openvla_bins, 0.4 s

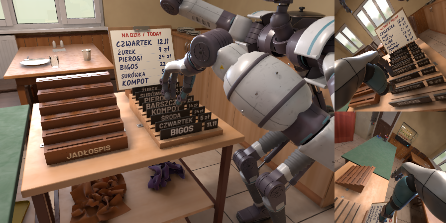R -156 -495 929, -1 91 42, -95 12 -28, 119, tips 21 -14 152, 30 130 154, 6 130 155. L 25 -47 821, -16 81 57, 59 54 -61, 24, tips 21 -36 153, 34 -80 155, 9 -80 154. Base. Camera 454, 1 -91 -42

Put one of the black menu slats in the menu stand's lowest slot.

128 128 128 128 128 128 255 128 128 128 128 128 128 128 128 128 134 120 191 119 163 136 52 128 128 128 128 128 128 128 128 128 128 128 128
